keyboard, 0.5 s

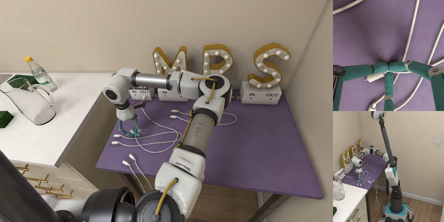R -243 684 512, 0 100 0, -18 0 -98, 4, tips 0 -8 199, 6 3 198, -8 6 199. Base. Camera 696, -9 72 69, 99 13 0

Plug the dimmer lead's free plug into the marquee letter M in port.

> r35 x4 thumb 0 -2 0 index 3 1 2 middle -2 1 1
